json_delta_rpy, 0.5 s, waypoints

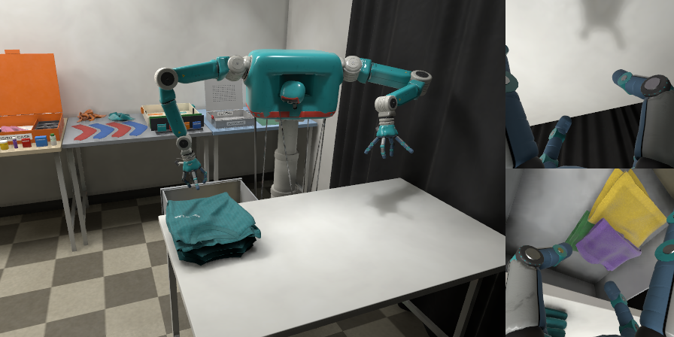R 137 -469 853, 7 24 -97, -9 97 23, 55, tips 0 -34 123, 96 0 109, 0 34 123, -95 0 109. L 393 340 1074, 30 6 -95, -64 75 -15, 69, tips 0 41 123, 96 0 108, 0 -41 123, -97 0 108. Base. Camera 1773 -472 1615, -91 15 -39, 15 99 3

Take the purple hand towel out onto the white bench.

{"right": {"position": {"x": -2.8, "y": -0.6, "z": -15.5}, "rotation": {"roll": 1.7, "pitch": -1.6, "yaw": 0.6}, "grip": 0.59, "thumb": {"thumb_x": 0.0, "thumb_y": -10.0, "thumb_z": 0.0}, "index": {"index_x": 0.3, "index_y": 0.0, "index_z": -0.2}, "middle": {"middle_x": 0.0, "middle_y": 9.5, "middle_z": 0.0}, "ring": {"ring_x": -1.4, "ring_y": 0.0, "ring_z": -1.3}}, "left": {"thumb": {"thumb_x": 0.0, "thumb_y": 0.2, "thumb_z": 0.0}, "index": {"index_x": 0.1, "index_y": 0.0, "index_z": -0.1}, "middle": {"middle_x": 0.0, "middle_y": -0.3, "middle_z": 0.0}, "ring": {"ring_x": 0.6, "ring_y": 0.0, "ring_z": 0.2}}, "base": {"forward": -0.1, "left": 0.0, "turn_left": 0.0}}
